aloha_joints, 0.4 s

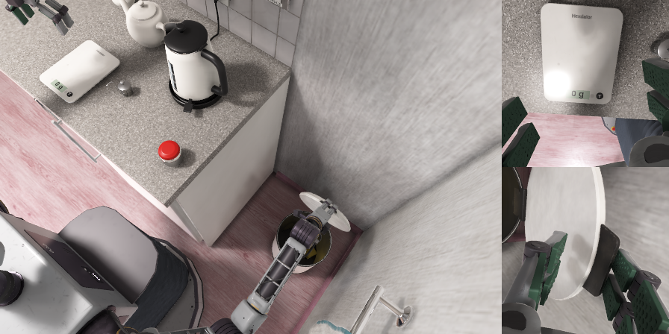R joints 21 29 -5 85 23 -58 99, 744 -450 601, 72 -8 -69, 69 -7 72, 50. L joints 151 50 -127 70 -61 115 -146, 531 454 1122, 0 0 -100, 34 -94 0, 112. Torso joints 93. Camera 304 -419 1765, 32 24 -92, 61 -79 1
[2.644, 0.877, -2.221, 1.222, -1.061, 2.006, -2.553, 1.00, 0.369, 0.514, -0.082, 1.482, 0.407, -1.016, 1.723, 0.45, 0.093]

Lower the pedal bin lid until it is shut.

[2.642, 0.875, -2.221, 1.217, -1.061, 2.007, -2.555, 1.00, 0.062, 0.534, 0.022, 1.733, 0.367, -0.878, 1.789, 0.45, 0.092]
